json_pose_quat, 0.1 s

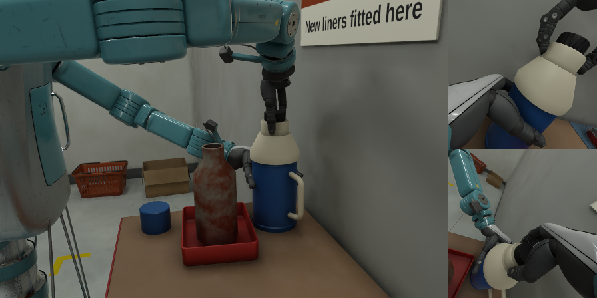R 590 -136 226, 0 -1 -100, 52 86 -1, 50, tips 16 16 124, 21 80 125, 4 80 126. L 594 -134 101, 9 -94 -34, -100 -10 0, 95, tips 16 11 123, 21 -103 125, 4 -95 125. Base. Camera 299 -812 379, 25 93 -27, 96 -27 -4
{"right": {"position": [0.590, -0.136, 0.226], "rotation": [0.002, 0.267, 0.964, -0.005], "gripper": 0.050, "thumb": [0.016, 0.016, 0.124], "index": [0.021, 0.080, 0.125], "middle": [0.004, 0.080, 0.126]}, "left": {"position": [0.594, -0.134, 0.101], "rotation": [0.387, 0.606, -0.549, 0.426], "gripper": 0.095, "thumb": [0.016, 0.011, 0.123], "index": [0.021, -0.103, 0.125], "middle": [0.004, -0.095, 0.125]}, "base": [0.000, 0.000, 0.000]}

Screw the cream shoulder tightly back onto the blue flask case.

{"right": {"position": [0.591, -0.137, 0.222], "rotation": [-0.002, 0.442, 0.897, -0.001], "gripper": 0.035, "thumb": [0.019, 0.055, 0.111], "index": [0.020, 0.054, 0.119], "middle": [0.005, 0.064, 0.122]}, "left": {"position": [0.593, -0.134, 0.099], "gripper": 0.080, "thumb": [0.015, -0.028, 0.125], "index": [0.021, -0.077, 0.129], "middle": [0.004, -0.080, 0.125]}}
